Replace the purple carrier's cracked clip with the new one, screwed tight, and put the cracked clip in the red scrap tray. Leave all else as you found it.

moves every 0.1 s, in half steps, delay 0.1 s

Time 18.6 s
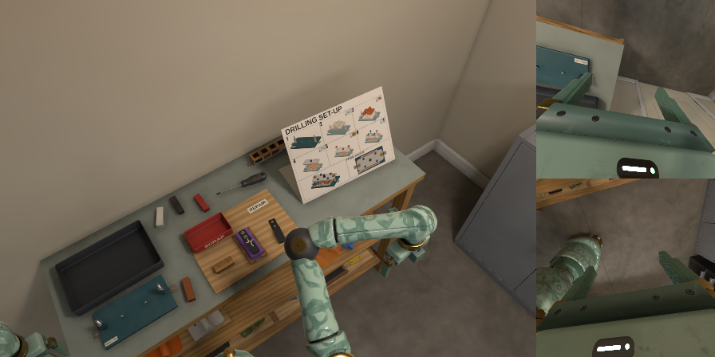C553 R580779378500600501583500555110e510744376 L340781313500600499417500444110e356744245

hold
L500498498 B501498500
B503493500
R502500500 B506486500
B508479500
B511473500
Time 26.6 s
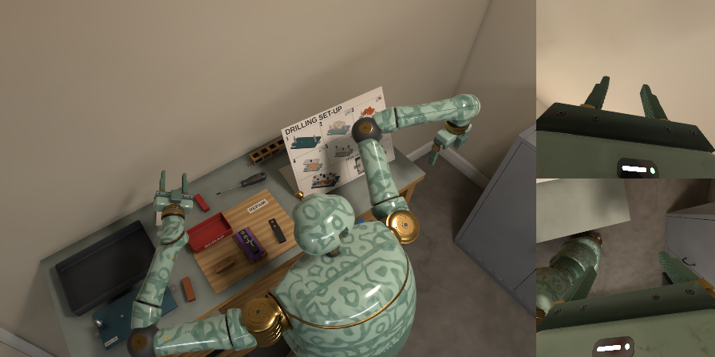C553 R636779476500600500584500555110e566744474 L412757450490492599411457487055e405780327

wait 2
L501496501501502501500
L510490504506506509500
L523484509510510519500
L537478515514518526500e498500516
L551474518517524534500e497496517
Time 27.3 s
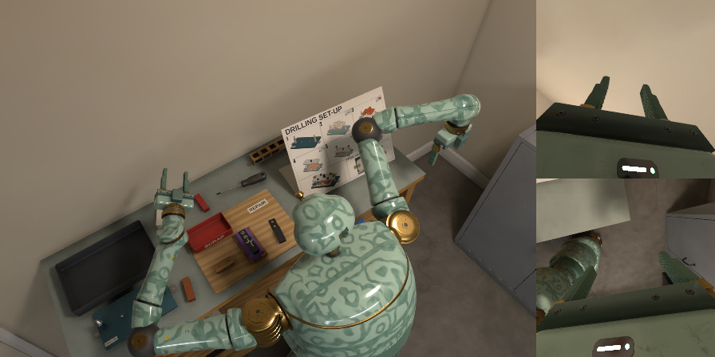C553 R636779476500600501584500555110e566744474 L415755451495487599413451489055e404781328

L566482516518530544500e498498527
L578496514516536551500
L585514510512538558500
L588534504509540561500e500500531
L583554500505542562500e500502531
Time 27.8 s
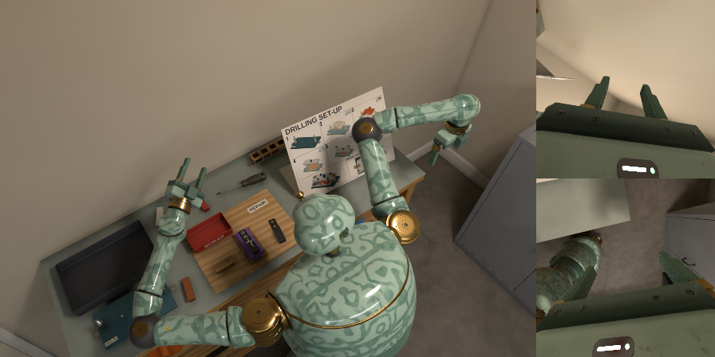C553 R636779476500600501584500555110e566744474 L433753456532479592441419502055e404780335

L571574495498540561500e500498528
L558584491492536558500e501496530
L543584489489532552500e501496527
L527576488490526544500e501496521
L514562489490520535500e501496518
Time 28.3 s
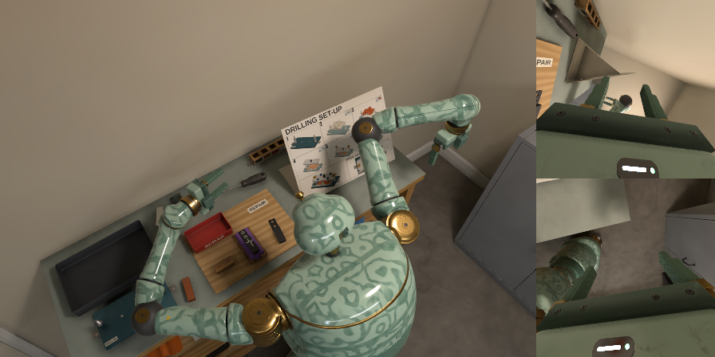C553 R636779476500600501584500555110e566744474 L451773455567509573496401516055e404780343

L507544490491514523500e501496513
L503522494494508511500e501498507
hold
L501500499
hold
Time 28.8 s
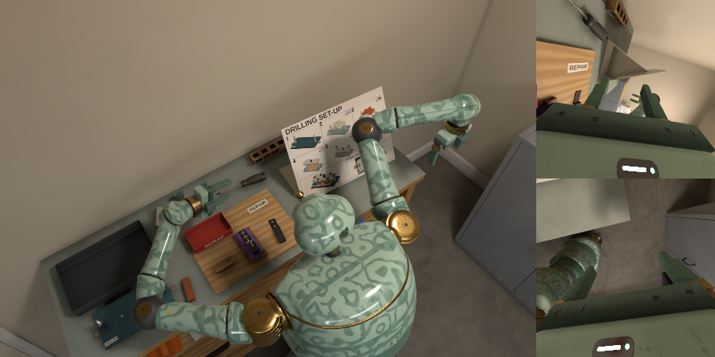C553 R636779476500600501584500555110e566744474 L453783453572527564517404521055e404779346

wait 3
L501496499
hold
hold
R496488490497508494460 L503502506486496503495
R492474480494516489460 L507506516467492501500
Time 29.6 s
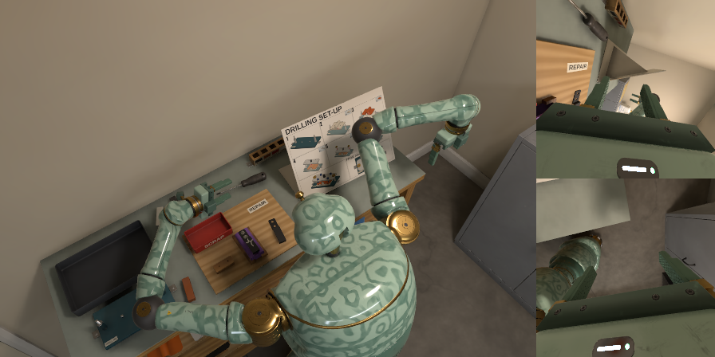C553 R636779476500600501584500555110e566744474 L454783453572527564517404522055e404779346

R483454466490528479460 L514508528448486501500
R477434453489542469481 L518512536432478502500
R472422443489550460500 L518512538425472506500
R470416437491552456500 L516512537428468509500
R468414439495552455500 L515510538431462512500
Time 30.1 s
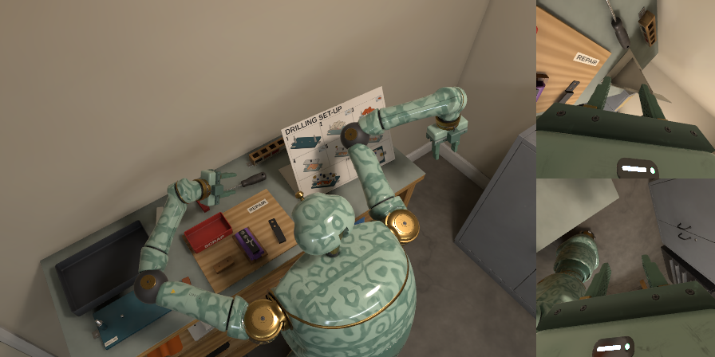C553 R630764465523597489594481527055e556749473 L457786461562559552511428569050e409762362

R468412439496550453500 L516510537433458515500
R471414439501548452500 L515510536436454518500
R471416442503544452500 L514512537439452520500
R474428450505536459500 L506524544450456521500
R481442460505528468500 L499538548462464518500
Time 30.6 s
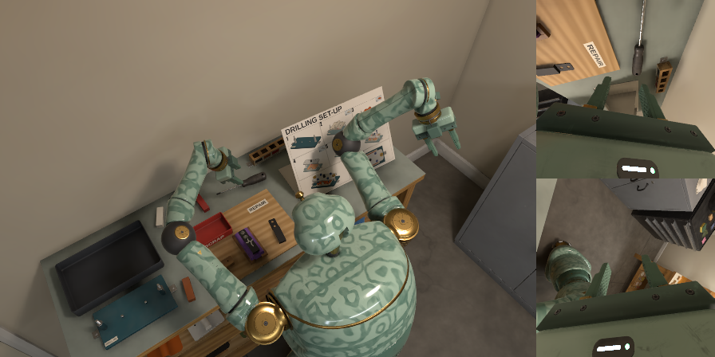C553 R621741449554580472579441485055e551757474 L461790471535591523481483597050e431743387

R488462473503518477500 L494544542476476512500
R492478483500510486500 L491542534490490507500
R496488490 L488532522
R499494496500502497500 L493520513
L497508506
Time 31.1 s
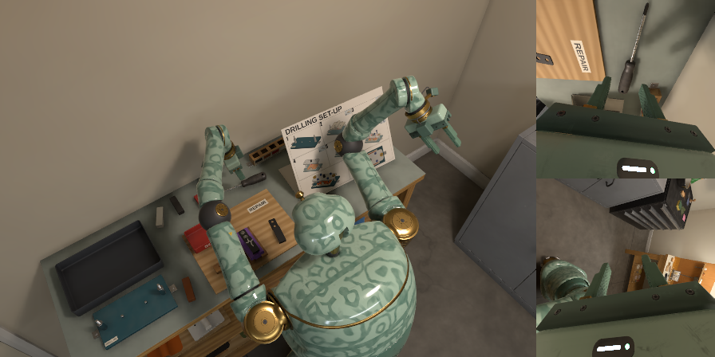C553 R617732443563569465563428472055e553759475 L459800482522597509464500593050e450751404

hold
L501500499500498500500
hold
hold
hold
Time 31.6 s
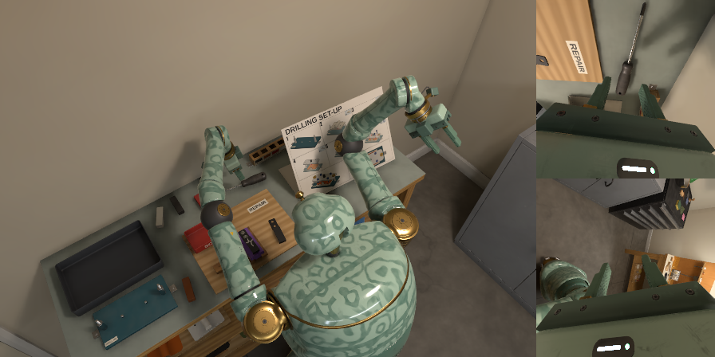C553 R617732443564569465563427472055e553759475 L458801482522597509463500593050e451752405

R501500499
R503500497
hold
R503498497
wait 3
R500498494
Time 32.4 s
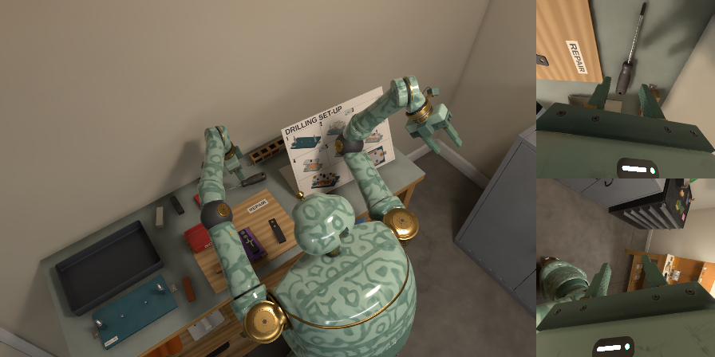C553 R618732442563569465563427472055e554759476 L458801482522597509463500593050e451752405

R497494483499504501500
R492486460497510500500e520492506
R485480436494516500500e539490512
R474478416493522501500e551484512
R458478399493528504500e562480512
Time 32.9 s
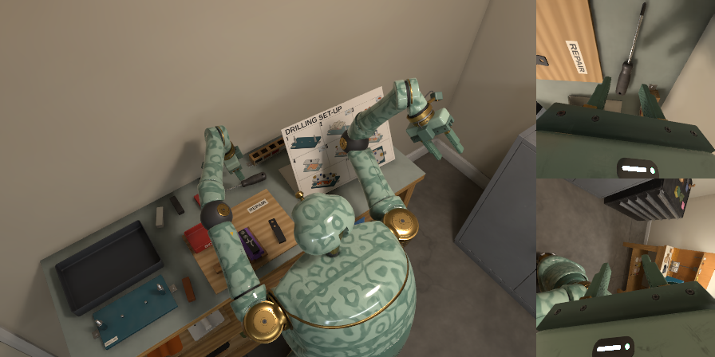C553 R615729432560568457560427468055e558758477 L458801482522597509463500593050e451752405

R436486394491534508500e578478511
R416496400491538511500e590482510
R398510415493542515500e600486506
R388524439497542520500e603488500
R383534469500540523500e606492492
